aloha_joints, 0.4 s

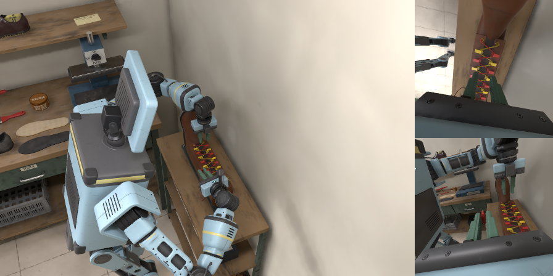R joints 52 49 -34 121 122 -57 127, 377 -87 300, -10 97 -21, 99 11 1, 11. L joints 108 32 -82 101 92 -98 -22, 472 131 251, -1 0 -100, 100 -1 -1, 26. Torso joints 473. Base. Camera -12 -1066 1617, 27 64 -73, 92 -38 0
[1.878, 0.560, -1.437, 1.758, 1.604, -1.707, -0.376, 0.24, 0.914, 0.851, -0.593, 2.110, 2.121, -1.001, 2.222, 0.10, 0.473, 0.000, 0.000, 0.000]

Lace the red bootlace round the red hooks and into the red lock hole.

[1.878, 0.560, -1.437, 1.758, 1.604, -1.707, -0.375, 0.24, 0.896, 0.710, -0.650, 1.817, 2.106, -1.098, 1.998, 0.00, 0.473, 0.000, 0.000, 0.000]
